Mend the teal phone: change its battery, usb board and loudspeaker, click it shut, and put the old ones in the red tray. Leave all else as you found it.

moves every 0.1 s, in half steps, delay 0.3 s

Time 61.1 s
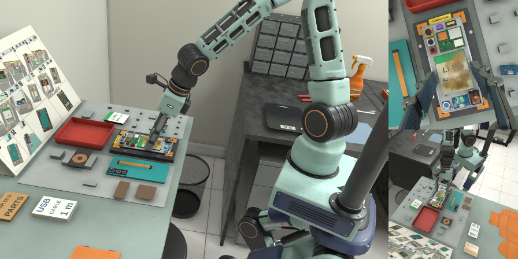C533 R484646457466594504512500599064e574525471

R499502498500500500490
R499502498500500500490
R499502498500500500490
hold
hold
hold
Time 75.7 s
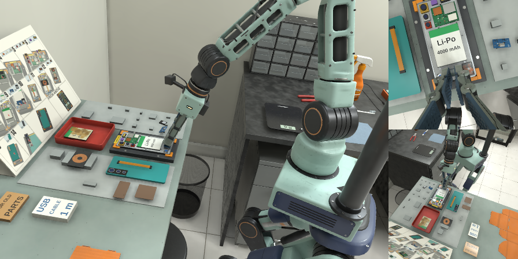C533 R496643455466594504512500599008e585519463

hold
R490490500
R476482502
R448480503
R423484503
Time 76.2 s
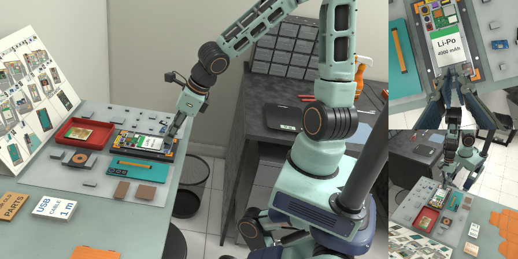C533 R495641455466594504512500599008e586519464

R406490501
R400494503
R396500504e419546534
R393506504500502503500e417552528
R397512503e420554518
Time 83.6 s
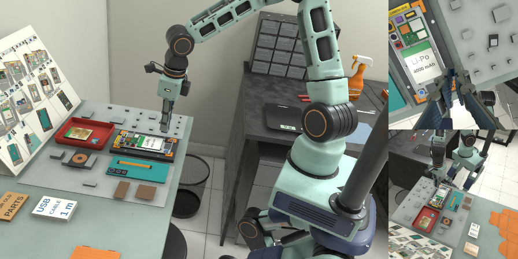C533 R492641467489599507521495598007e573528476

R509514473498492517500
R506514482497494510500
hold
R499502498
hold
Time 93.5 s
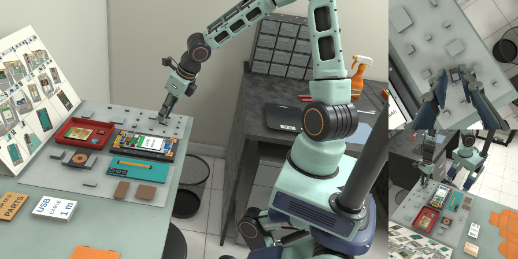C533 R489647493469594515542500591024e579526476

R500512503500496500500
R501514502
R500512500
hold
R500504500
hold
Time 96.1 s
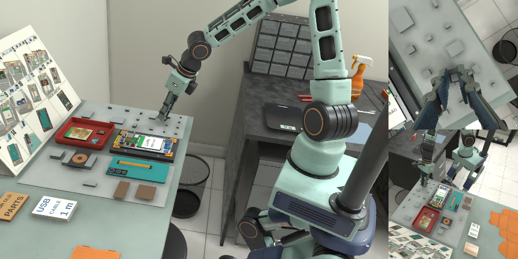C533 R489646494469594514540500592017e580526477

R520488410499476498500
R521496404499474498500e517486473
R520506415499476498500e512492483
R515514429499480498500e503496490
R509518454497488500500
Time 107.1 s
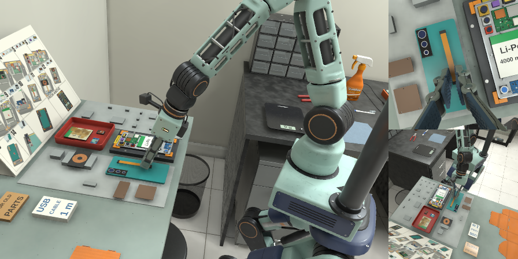C533 R482647431466594503511500599009e566524458

R500496500
hold
hold
R503492508
R507484518
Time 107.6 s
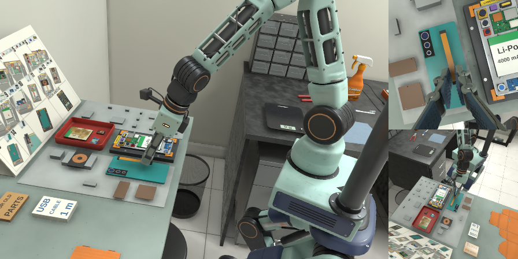C533 R482644431466594504511500599009e568523457

R514482540
R519486559
R525494573e539492520
R525500577e536494523
R522506569502502499500e528498519
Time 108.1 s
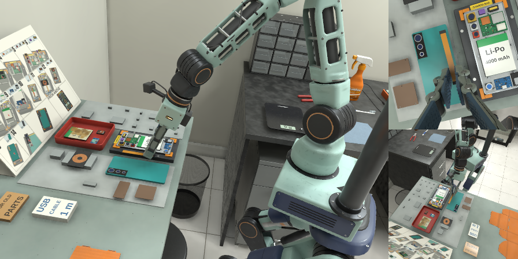C533 R485641439466594504511500599009e575521459

R518510555e518500516
R512512534
R508512519500500500500
R503510508
hold
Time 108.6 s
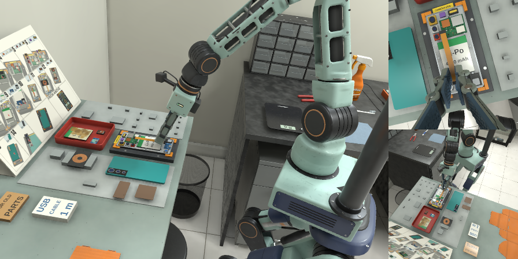C533 R490642455466594504512500599009e581520463

hold
hold
R500504500
R499508498501502502500
R499508498
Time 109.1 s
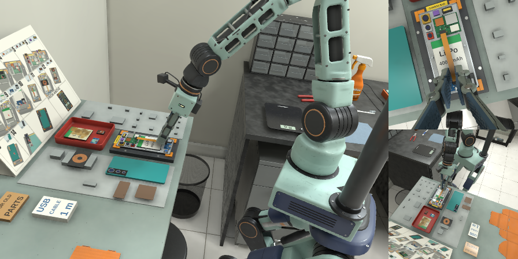C533 R491644456466594504512500599009e581521464

R500506500
R501506502
R500504500500500500503
R500502500
hold
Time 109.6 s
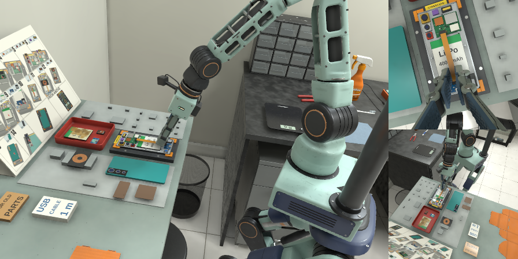C533 R491646456466594505513500599009e579521464

hold
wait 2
R500494500
R497488500500500500488
R486490501
R471496505499498498500
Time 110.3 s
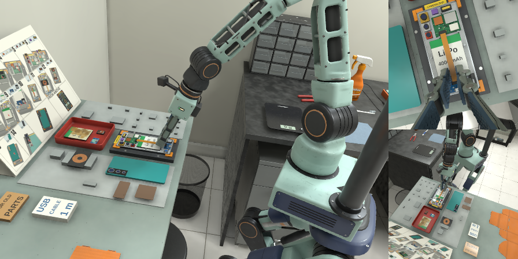C533 R491646456465594505513500599012e579521463

R461500506
R461502506
R470502501
R481504502
R490504500
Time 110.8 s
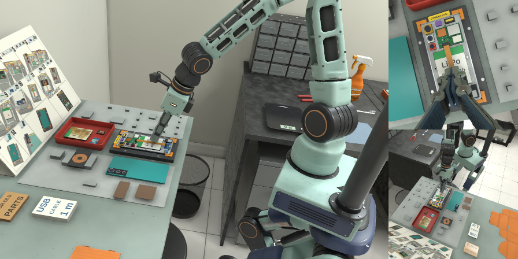C533 R484644457466594504512500599000e575524468

R496506501
R500510500
R502514499
R502518499
R500524500
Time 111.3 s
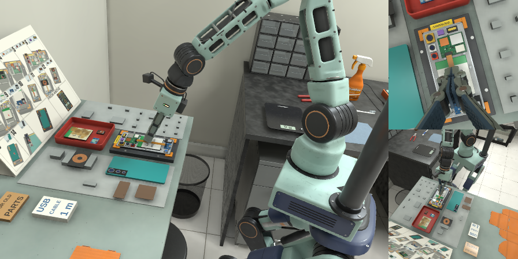C533 R481646457466594504512500599000e572525469

R500522500
hold
hold
R500504500499500498510
R500484497499500498540
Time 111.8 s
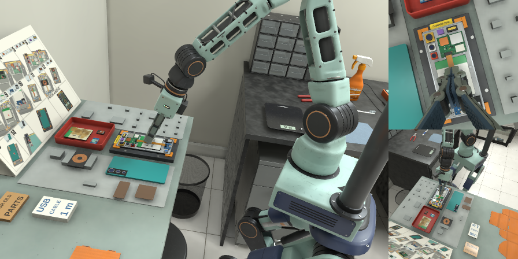C533 R481646457466594504512500599000e571525469

R496472485500500500540e512494496
R489470467501500502540e503494490
R482478445500500500540
R476482422500500500527
R473490409
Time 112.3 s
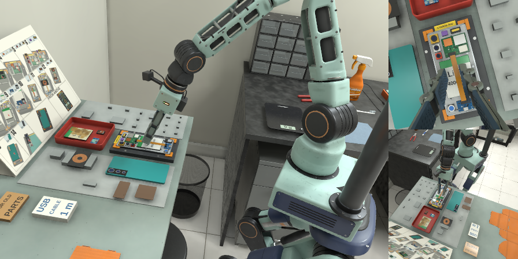C533 R480642454466594504512500599038e573524468

R472496407
R471500408
R472504407
R475510410e449522474
R474514413
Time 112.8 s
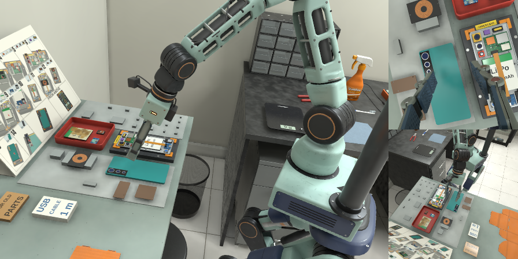C533 R472639431466594505512499599065e563526459

R477520426
R484522444
R491522466
R495518484
R498512494
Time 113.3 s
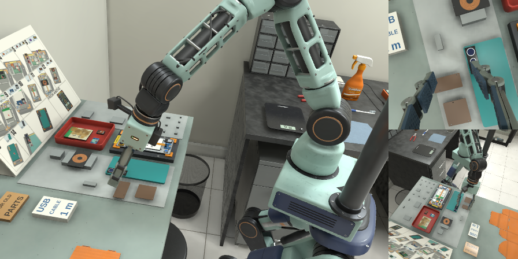C533 R466644410466594505512499599065e550532451

hold
hold
hold
hold
R500506500
R500512500
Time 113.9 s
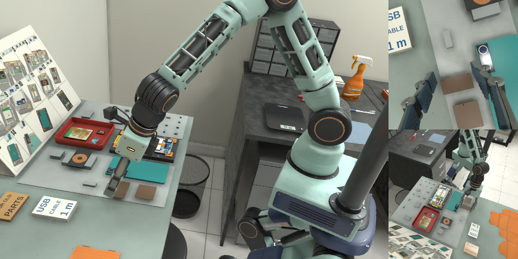C533 R465646407466594505512499599065e547533450

R500514500
R500510500
R500506500
R500504500
hold
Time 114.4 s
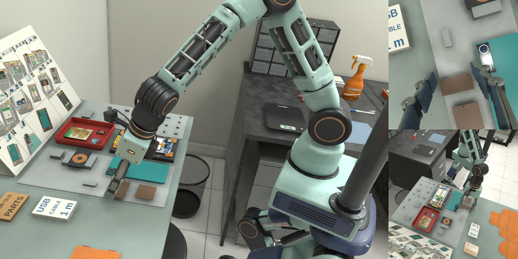C533 R465649408466594505512499599065e546534449

hold
R500500500500500500483
hold
hold
hold
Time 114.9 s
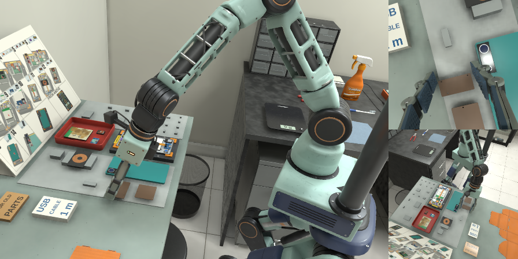C533 R465649408466594505512499599063e546534449

hold
R500496500
R500494500
R500490500
R500486500
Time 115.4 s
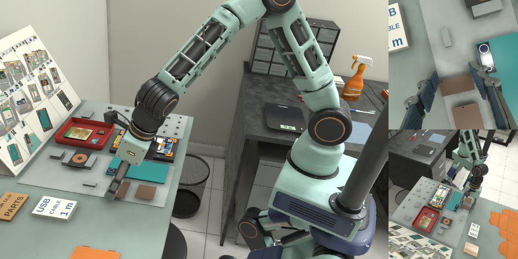C533 R465649408466594505512499599058e546534449

R500484500
R500484500
R500490500
hold
hold
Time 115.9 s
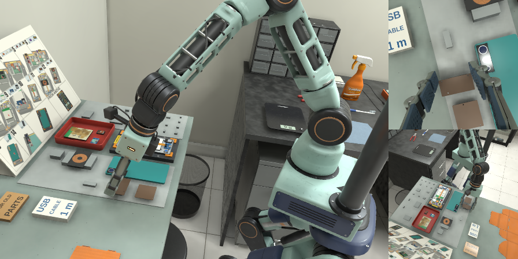C533 R465646407466594505512500599058e548532450

R505490509
R511480520
R522474544
R532476566e553472534
R542482584
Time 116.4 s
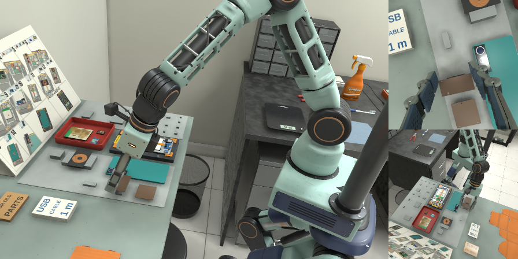C533 R466644409466594505512499599058e549532450

R545488592
R547494591
R546500593
R546506593
R544508588500498497500e549490523
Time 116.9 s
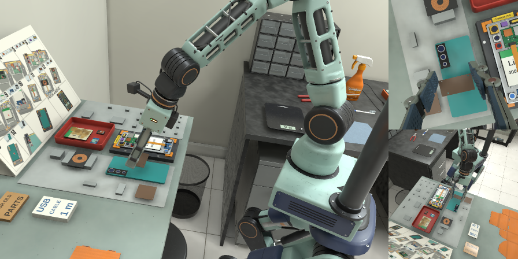C533 R476638429465594504512500599058e564524457

R537512575e537496524
R533516563e525498518
R520518541e512500511
R513518523e502502509
R505512509
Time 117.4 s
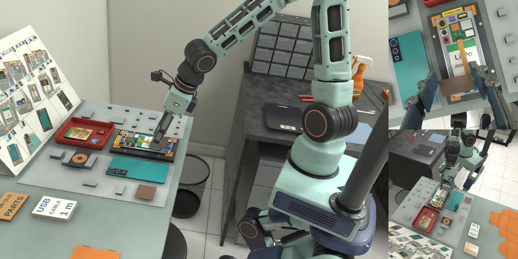C533 R489641453466594503511500599058e580520463

hold
hold
hold
R500504500
R500508500
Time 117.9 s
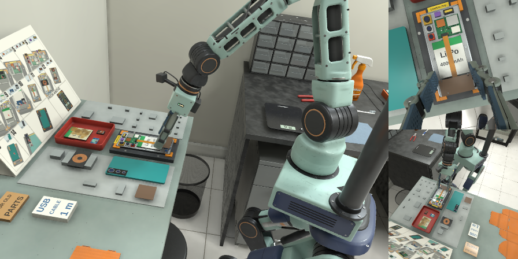C533 R490643456466594504511500599058e580521464

R500510500
R500508500501500502500
R499506498
R498504501498500501510
R500502500500500500505
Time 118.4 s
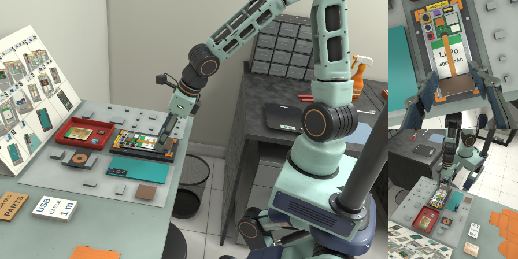C533 R490645456466594504511500599058e579521464

R500500500500500500500
hold
hold
hold
hold
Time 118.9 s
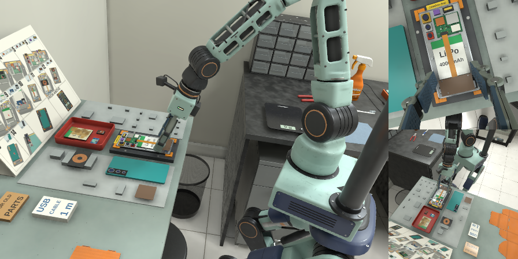C533 R490646456466594504511500599064e579521464

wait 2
R500492500
R500486500500500500466
R507490499
R514496499500502500500
R514500499
R510502500
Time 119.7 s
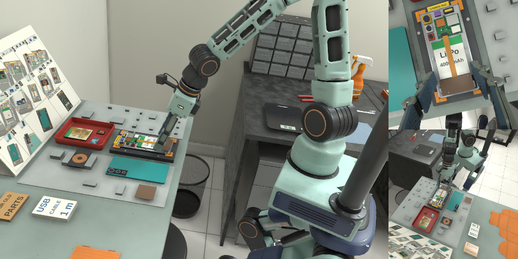C533 R490644456466594504511500599057e580520464

R506504501
R503506500
R500512500
R499516498
R500520500
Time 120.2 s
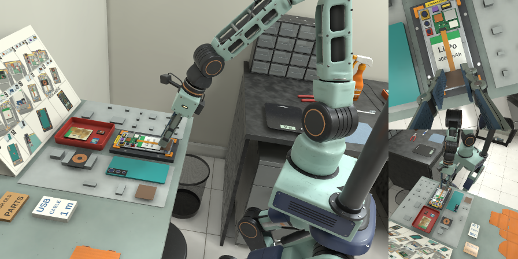C533 R493644456466594504512500599030e582520462

R500526500
R500526500
hold
hold
R500504500499500498504
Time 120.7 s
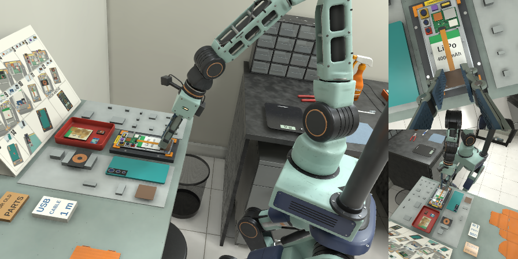C533 R493645456465594505512499599030e581520462

R499486498498500497522
R498472484498500494500
R500468464498500488500
R498476443497500477500e470510516
R497482423496500470500e440524527
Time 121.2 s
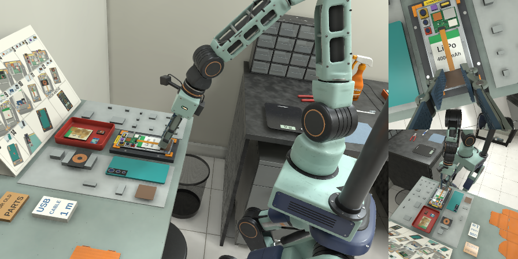C533 R493643455467594504512500599045e582520462

R494490413497500464500e417534525
R495496410497500464500
R496502408494500464500
R497506410494500464500
R497512413495500465500
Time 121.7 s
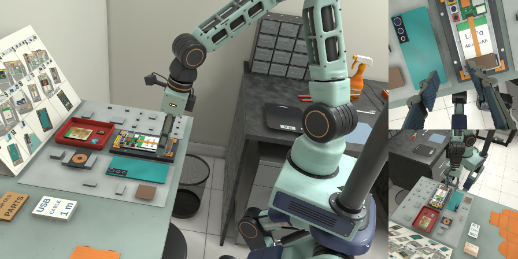C533 R492638437492600502512499599053e566526466

R497518413495498465500
R497524426496498470500
R498526440497500477500e432560475
R499526463497500487500
R499522483498500494500
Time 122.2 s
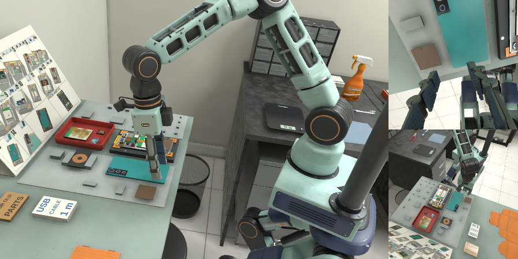C533 R491641413525597498511499599053e539543460

R501514494
R499504498
hold
hold
R500506500
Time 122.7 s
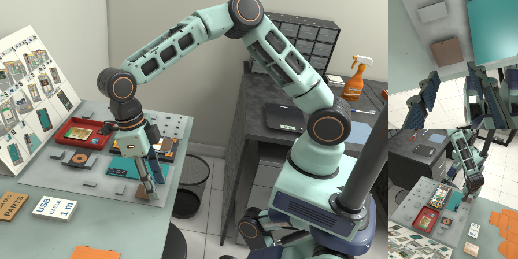C533 R491646406534594497511499599053e533549458

R500512500
R498512501
R498510501
R500508500
hold
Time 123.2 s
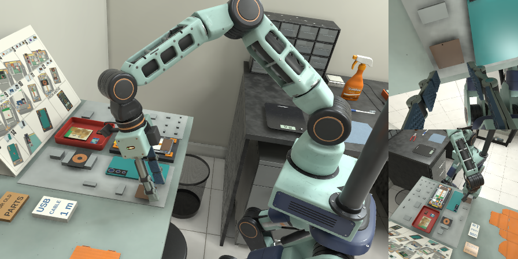C533 R491648406534594497511500599053e532550458

hold
R500500500500500500483
hold
hold
hold
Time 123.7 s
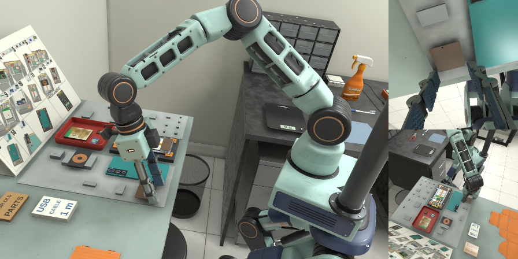C533 R491649406534594497511500599053e532550458

hold
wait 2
R500498500
R500494500
R500490500
R500486500
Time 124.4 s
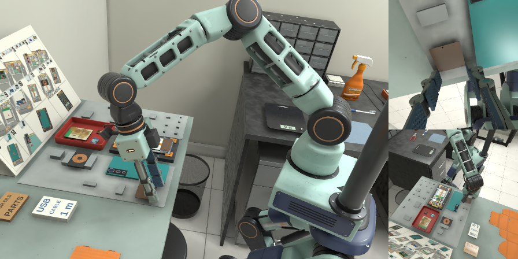C533 R491649406534594497511500599046e532550458

R500484500
R500484500
R500490500
hold
hold
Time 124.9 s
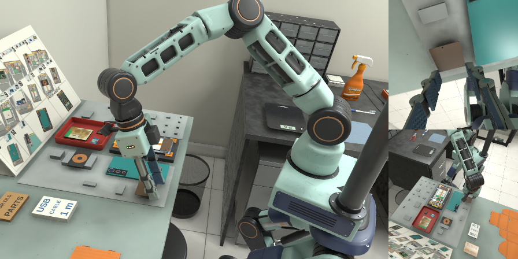C533 R491646406534594497511500599046e533549458

R496488508
R490478523
R484474551
R476478576e512500534
R469484593e508506539
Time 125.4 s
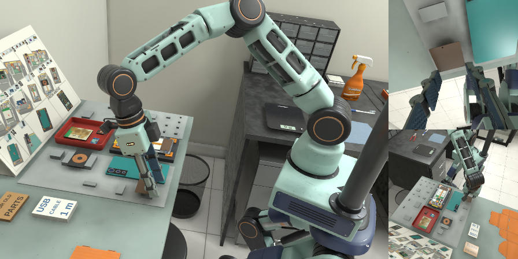C533 R490643407534594497511500599046e534548458

R467490600e507510538
R466496601e505514535
R466500601503502500500e501518533
R466504601
R467508600
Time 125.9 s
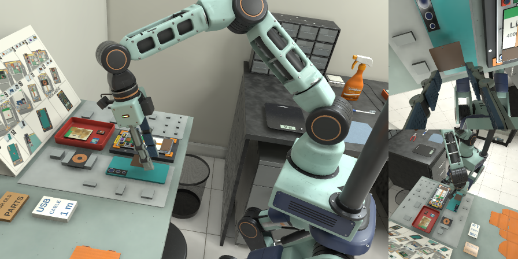C533 R483638430534594496511500599046e536549468

R472514586
R476518573
R485518545
R492518525
R497512510
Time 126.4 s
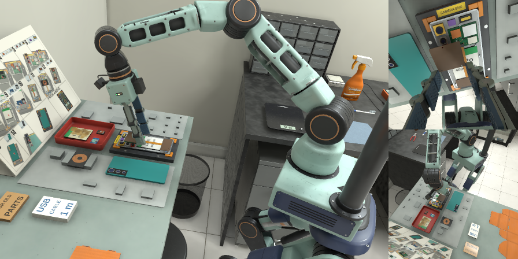C533 R474641456534594496512500599046e535556475

hold
hold
hold
hold
R499504498
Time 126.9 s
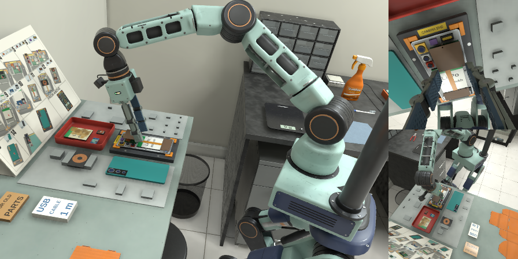C533 R473644461534594497512499599046e534558476

R499510498
R500510500
R500508500
R500506500
R500504500498500501510
R500502500498500501505
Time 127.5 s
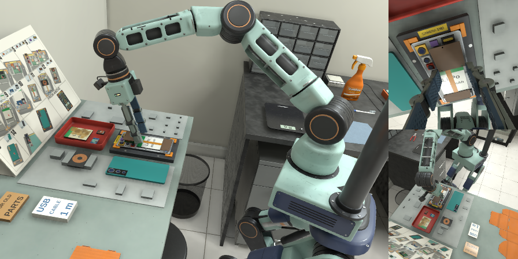C533 R473645461534594497512499599046e534558476

hold
hold
hold
hold
hold
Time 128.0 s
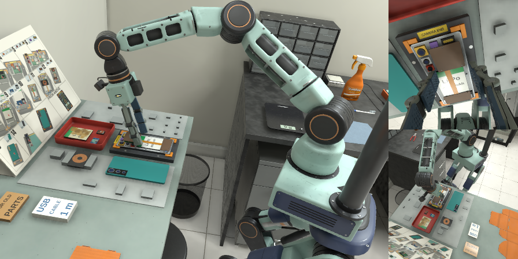C533 R473646461533594496512500599057e534558476

hold
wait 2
R500492500
R498486501500500500478
R488490502
R477496503502498499500
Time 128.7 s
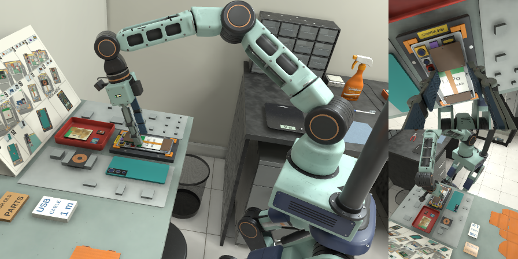C533 R473645461533594496512500599052e534558476

R476502502
R483504501
R491504502500500500500
R497506502
R500512500
